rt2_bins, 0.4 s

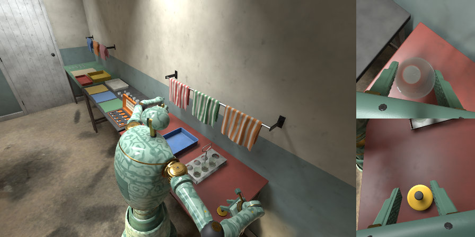R 304 -439 89, 0 71 -71, 100 0 0, 50. L 635 642 80, 44 22 -87, 42 -91 -1, 58. Base. Camera -307 -724 1084, 53 64 -55, 78 -63 2

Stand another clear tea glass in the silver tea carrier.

0 128 128 128 128 128 128 139 111 108 157 129 128 117 129 128 128 128
